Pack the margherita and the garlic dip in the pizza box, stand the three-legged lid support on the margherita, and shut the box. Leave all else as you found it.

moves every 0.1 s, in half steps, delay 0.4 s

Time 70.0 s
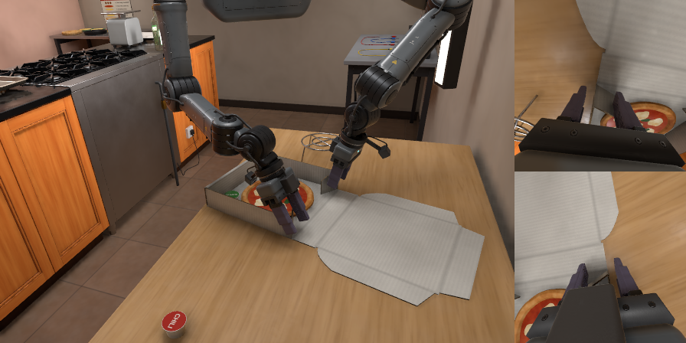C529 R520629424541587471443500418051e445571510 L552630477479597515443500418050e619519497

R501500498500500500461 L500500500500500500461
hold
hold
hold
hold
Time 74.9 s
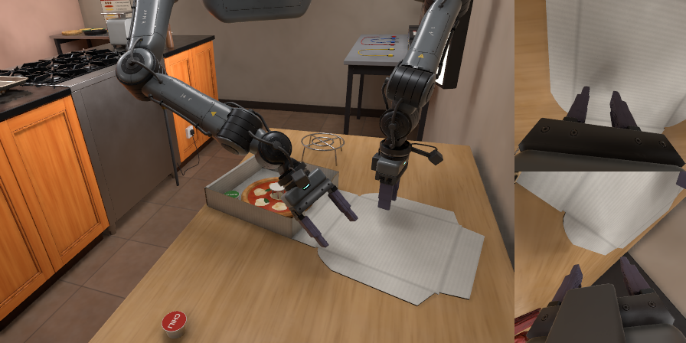C529 R541617401560569461577463552072e435545463 L578627442500600500443500418039e614513489

R503520497485478511500
R501512498491488508500
hold
hold
hold
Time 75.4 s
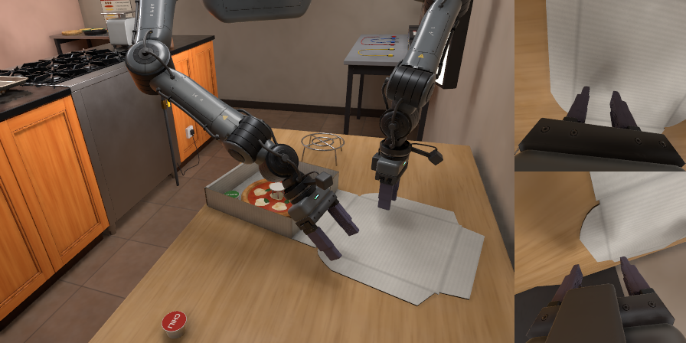C529 R543623398561571464558491581072e442540458 L578627442500600500443500418039e614513489

R500512500 L500514500
R502526501 L502530501
R502536504 L500538503
R502538504501498498500 L500540500
R500532503 L500536500
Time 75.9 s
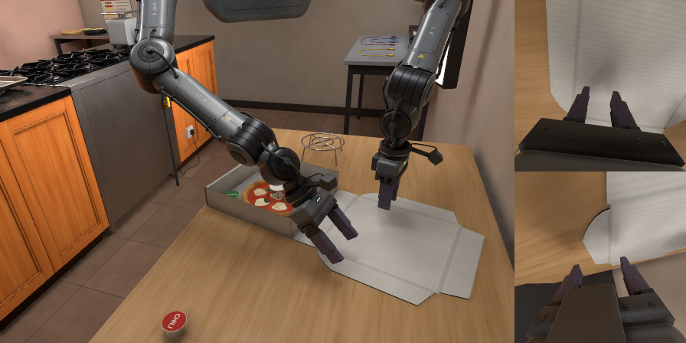C529 R543625398560572465554496584072e444540458 L578627442500600500443500418039e614513489

R502526501 L500530500
R502516501 L500518500
hold
hold
R504506508
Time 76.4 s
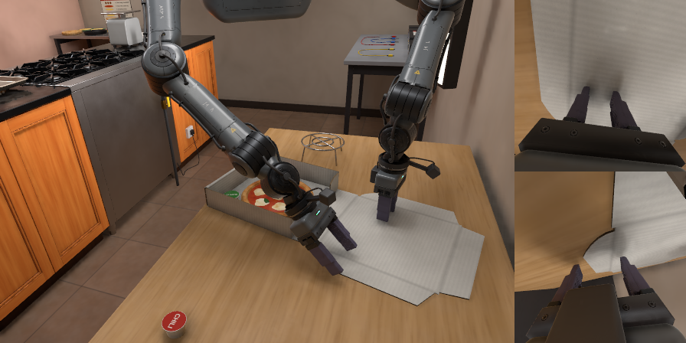C529 R544633399561572465554495584072e449543460 L578637443500600500443500418039e610519489

R507508516 L500520500
R514508524503498500500
R515508528506496499500 L498520496
R519506534507494498500 L497520495
R522504539508492496500 L495520493
